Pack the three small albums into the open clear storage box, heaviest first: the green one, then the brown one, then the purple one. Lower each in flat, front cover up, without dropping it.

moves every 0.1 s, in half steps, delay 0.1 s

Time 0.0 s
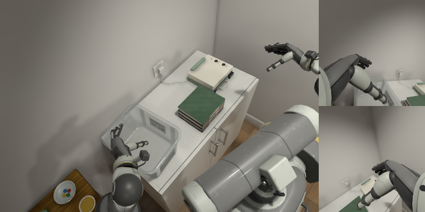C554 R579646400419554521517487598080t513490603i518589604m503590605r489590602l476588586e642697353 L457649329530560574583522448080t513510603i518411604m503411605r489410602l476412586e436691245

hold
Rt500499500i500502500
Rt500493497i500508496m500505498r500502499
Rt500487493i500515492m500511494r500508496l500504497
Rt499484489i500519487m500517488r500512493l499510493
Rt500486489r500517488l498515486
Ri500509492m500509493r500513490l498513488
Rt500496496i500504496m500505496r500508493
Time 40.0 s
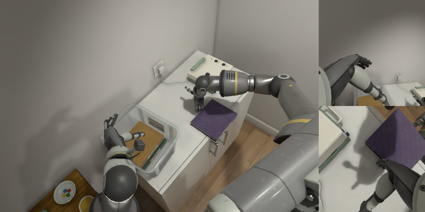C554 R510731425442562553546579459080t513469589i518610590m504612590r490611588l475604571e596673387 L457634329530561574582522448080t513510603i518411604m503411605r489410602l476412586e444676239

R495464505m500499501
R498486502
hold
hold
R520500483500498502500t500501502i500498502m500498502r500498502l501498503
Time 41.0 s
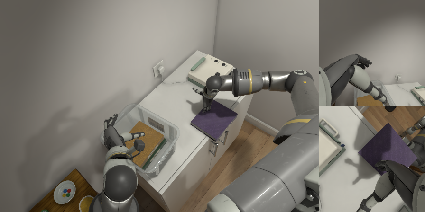C554 R522725415438559552545581462080t513476596i518602597m504602598r490603595l477596579e611667386 L457634329530561574582522448080t513510603i518411604m503411605r489410602l476412586e444676239

R581504433503492504500t500505502i500489506m500489505r500489505l500491506
R581504433503494504500t500506502i500489504m500489503r500489503l500491505
R581504433503494504500t500507503i500489502m500489501r500489501l500492504
R579506435503492504500t500507503m500489500r500490501
R574520440505494507500t500508503i500495500m500495500r500494500
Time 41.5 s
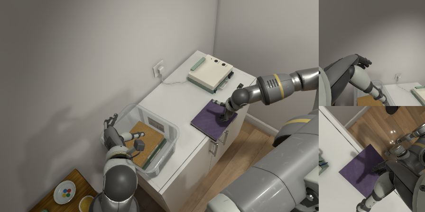C554 R543725397433555550544583467080t512486601i518584605m504585605r490585602l476582589e632654379 L457634329530561574582522448080t513510603i518411604m503411605r489410602l476412586e444676239

R563540450505496509500t500509502i500495500m500495500r500495500l500497501
R541562467508496511500t500508501
R522576484508498513500t500507500
R511574492508500513500t500505500
R509560493507500509500i500498500m500499500
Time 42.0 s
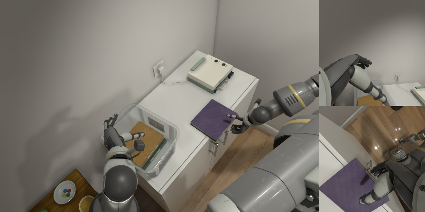C554 R556737386427546550538589474065t512499604i518577605m504577605r490577602l477578590e638648376 L457634329530561574582522448080t513510603i518411604m503411605r489410602l476412586e444676239

R505534495505500505500t500502500i500499500
hold
Ri500501500
hold
hold
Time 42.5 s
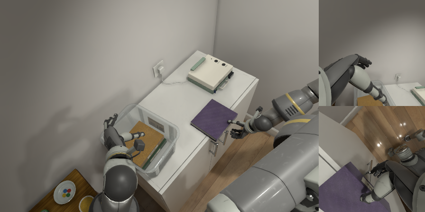C554 R558745385425541552533591477061t513502604i518576605m504576605r490577602l477578590e637653376 L457634329530561574582522448080t513510603i518411604m503411605r489410602l476412586e444676239

hold
hold
R500500502
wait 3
R483502509500502502500t500504500i500496500m500497500r500496500l500492501
R464502518503506504500t500506500i500495500m500495500r500495500l500491501
R455502523503508504500i500495500m500495500r500495500l500492501
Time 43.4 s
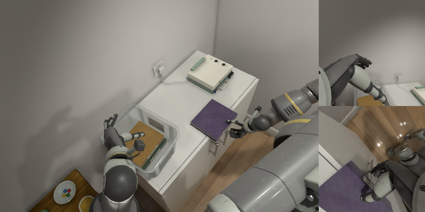C554 R555745387425540553532592477057t513504604i518574605m504574605r490575602l477573591e637654376 L457634329530561574582522448080t513510603i518411604m503411605r489410602l476412586e444676239

R460504518503506504500t500505500i500495500m500495500r500495500l500493500
R478502512t500505500i500495500m500495500r500495500l500494500
Rt500505500i500495500m500495500r500495500l500494500
Rt500504500i500495500m500495500r500495500l500499500
Rt500504500i500495500m500495500r499495500
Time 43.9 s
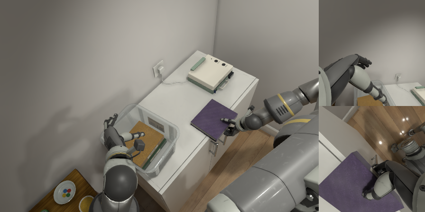C554 R549746390426537556530593477043t513511604i518567605m504567605r490568602l476565591e633660377 L457634329530561574582522448080t513510603i518411604m503411605r489410602l476412586e444676239

Rt500504500i500495500m500495500r499495500
Rt500504500i500495500m500495500r500495500
R500500500t500499500i500495500m500495500r500495500
Ri500501500m500495500r501500500
Rt500507499i500497499m500499499r500499500
Rt501521496i500491498m500496498r500497499l500498500
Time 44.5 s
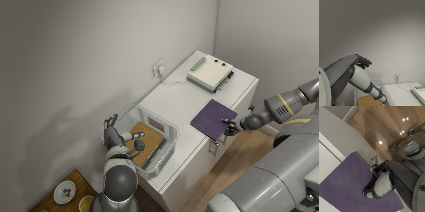C554 R549746390426537556530593478033t513513605i518560605m504559606r489560602l476565591e633660377 L457634329530561574582522448080t513510603i518411604m503411605r489410602l476412586e444676239

Rt503531491i500485496m500492497r500496499l500497500
Rt503531489i499484495m500491497r500495499
Rt503531489i499483495m500489497l501496500
Ri499483495l501496500
Rr501495499
Rt503531488l500496500
R500486500500502502500
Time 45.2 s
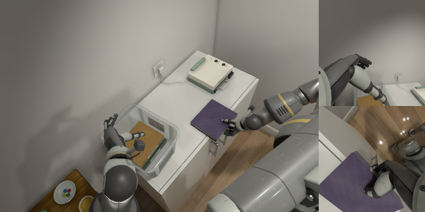C554 R549746390426537556530593478027t513518604i517557605m504558605r489559602l477563591e633660377 L457634329530561574582522448080t513510603i518411604m503411605r489410602l476412586e444676239

R498462500505502509500
R486440500510500513500
R464426502510498513500
R442416505507498509500t502529489r500496499l500498500
R428416507503498506500
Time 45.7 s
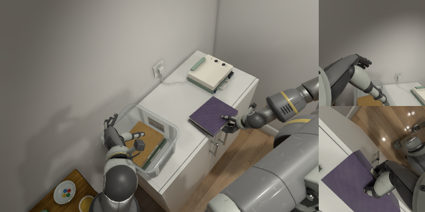C554 R545735391424529558523596483025t514520604i517557605m504557605r490558602l477560591e635656377 L457633329530561574582522448080t513510603i518411604m503411605r489410602l476412586e444676239

R422418508503498506500
R422418508503498506500e465514520
R422418506505496505500t500530489i500483495l501498500
R422418506505496505500
R419424500503498506500
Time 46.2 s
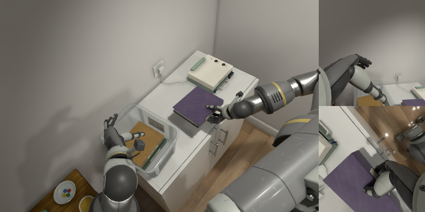C554 R528715392422525557520597485025t514519604i517557605m504557605r490557602l477559591e627659381 L457634329530561574582522448080t513510603i518411604m503411605r489410602l476412586e445676239

R414428495503498506500
R410438484503496504500
R407448472505496503500
R405462462503496504500
R405476450503496504500
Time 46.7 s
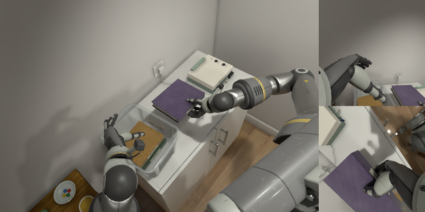C554 R505697390419521555518598488025t514520605i517557605m504557605r490557602l477558591e606668387 L457634329530561574583522448080t513510603i518411604m503411605r489410602l476412586e445676239

R406486444503494504500t499530488l499499500
R407494437
R409498437500494502500
R409498435500494502500
R411498437502494502500l501498500
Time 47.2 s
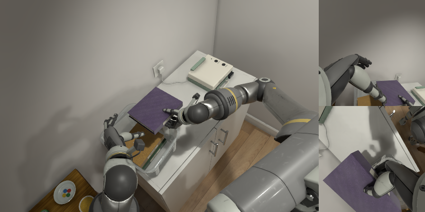C554 R477692375417519552517598490025t514520604i517557605m504557605r490557602l476558592e576676386 L457634329530561574583522448080t513510603i518411604m503411605r489410602l476412586e445676239

R411498437502494502500
R422500443
R441498457500496502500
R465498473
hold
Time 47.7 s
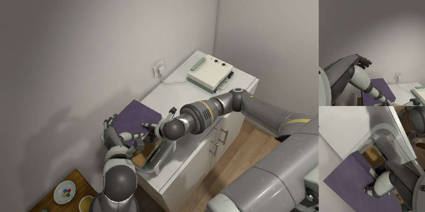C554 R456692359414519548517598491025t513520604i517557605m504557605r490557602l477558592e552678377 L457634329530561574583522448080t513510603i518411604m503411605r489410602l476412586e445676239

Rt498530488l500498500
hold
hold
R500530500504500499500
R498564500506500497500
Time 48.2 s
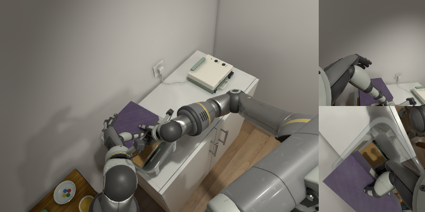C554 R454692358414519548517598491025t513519604i517557605m504557605r490557602l477558592e550678376 L457634329530561574582522448080t513510603i518411604m503411605r489410602l476412586e445676239

R500584500505498495500
R500582502503498495500
R500578502498500490500
R500570500492500487500
R500554498487500484500
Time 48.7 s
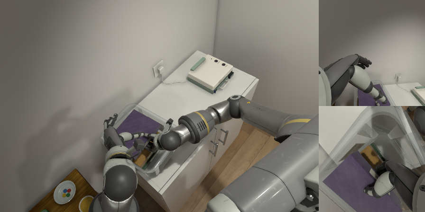C554 R454712359415523548523597494025t512519604i517557605m503557605r490558602l477558592e552684373 L457634329530561574582522448080t513510603i518411604m503411605r489410602l476412586e445676239

R502540500487500482500
R500518500492500489500
hold
hold
R502498500
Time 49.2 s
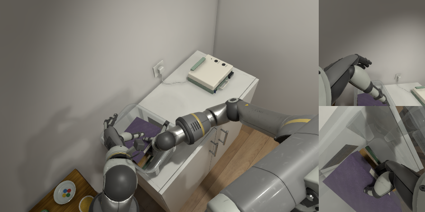C554 R454722359419537545534593486025t512519604i517557605m503557605r490558602l477558592e550686371 L457634329530561574582522448080t513510603i518411604m503411605r489410602l476412586e445676239

R502498500500500500500
hold
R500502500495500495500t499516496i500492498m500496499r500498500l500499500
R498506500490502487500t499500500i500499500m500499500r500499500l500500501
R498506500487504482500t500499500i500501500m500501500r500501500l500501500
R498508500487504480500
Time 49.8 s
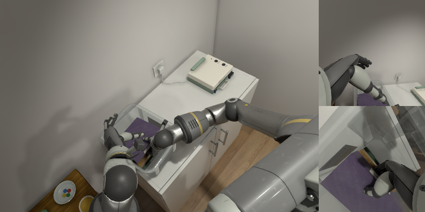C554 R454723359422544544540590481029t513517605i517558605m503558605r489558602l476560593e549685371 L457634329530561574582522448080t513510603i518411604m503411605r489410602l476412586e445676239

R498510500484504478500t500501500i500501500m500501500r500501500l500501499
R496508503484504478500m500501500r500501500
R493502505484504478500t500499500i500504500m500505500r500505500l500503500
R489498508484504476500t500497499i500509500m500508500r500509500l500507500
R491496505487502480500t501494499i500513500m500510500r500511500l501508500
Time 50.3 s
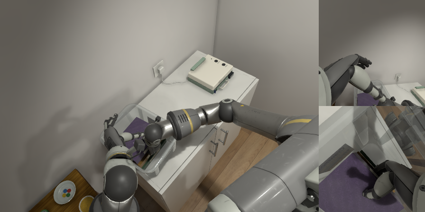C554 R453725359434563540555577468038t512512605i518563605m503562605r489562602l476566592e542682369 L457634329530561574582522448080t513510603i518411604m503411605r489410602l476412586e445676239

R498492500t501491499i500516499m500511500r500511500l501512498
R506490497t501489500i500516498m500511500r500511500l500511497
R507488495t500490500i500518497m500511499r500511500l501509497
R507490495t500491501i500516498m500511500r500511500l500506497
R507490495t500491500i500516496m500512500r501511499l500505497
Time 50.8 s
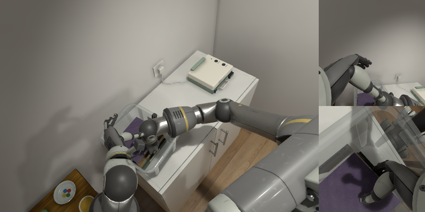C554 R453723359438569537560572465070t513499604i518583604m503579605r489581602l477583589e539680368 L457634329530561574582522448080t513510603i518411604m503411605r489410602l476412586e445676239

R507492495t500491498i500519492m500514498r500512498l499504498
R503492495t500490496i500516492m500514495r500511496l499507496
R498476498t500488494i500506496m500511494r500509495l499511493
R494446501t500489494i500503497m500508494r500507495l499512491
R494416503t499490493i500503496m500507493r500507495
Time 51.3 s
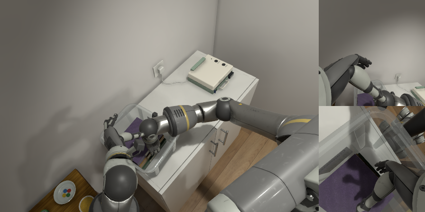C554 R454718358438569537560572465080t513483600i518604597m503600600r490598598l477592583e539679368 L457634329530561574582522448080t513510603i518411604m503411605r489410602l476412586e445676239

R494398503t499491493i500506493m500509492r500510492l499508493e482444517
R501392504t500491493i500505495m500508494r500508494l498507492e488432524
R517392503m500505496r500507494e498434527
R543406501t501497496r500504497l499505494e520436539
R574426497l499503497e549432553
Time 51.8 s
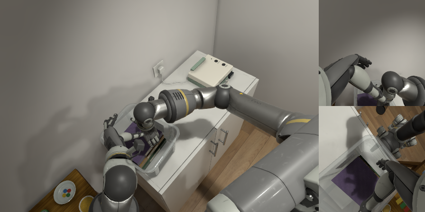C554 R456691358438569537560572465080t513470590i518610590m503610591r489610589l475602574e536665373 L457634329530560574582522448080t513510603i518411604m503411605r489410602l476412586e445676239

R596448493l499503497e568434558
R606460492e577440553
R596472491e571454542
R576480492e557472528
R550488496
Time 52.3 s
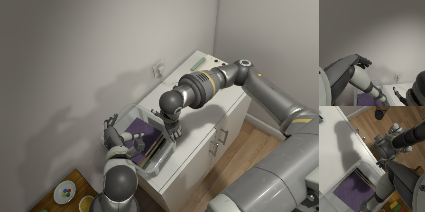C554 R480679357438569537559572465080t513469588i518610590m503610591r489611588l474605571e553649387 L457634329530561574582522448080t513510603i518411604m503411605r489410602l476412586e445676239

R522494499
hold
hold
hold
hold
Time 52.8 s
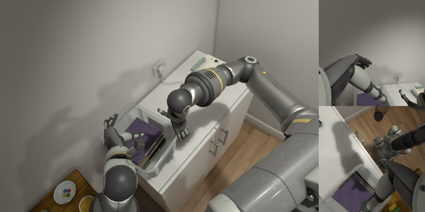C554 R485678356438569537560572465080t513469588i518610590m503610591r489611588l474605571e557647389 L457634329530561574582522448080t513510603i518411604m503411605r489410602l476412586e445676239

R500500500
hold
hold
hold
hold
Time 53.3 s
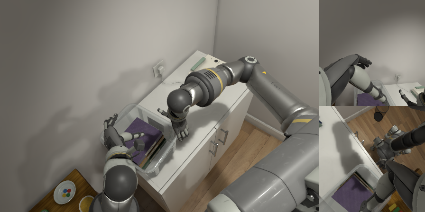C554 R485678356438569537560572465080t513469588i518610590m503610591r489611588l474605571e557647389 L457634329530561574582522448080t513510603i518411604m503411605r489410602l476412586e445676239

hold
hold
hold
hold
hold
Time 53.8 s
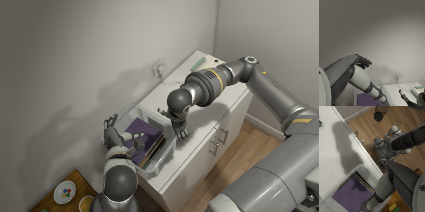C554 R485678356438569537560572465080t513469588i518610590m503610591r489611588l474605571e557647389 L457634329530561574582522448080t513510603i518411604m503411605r489410602l476412586e445676239

done
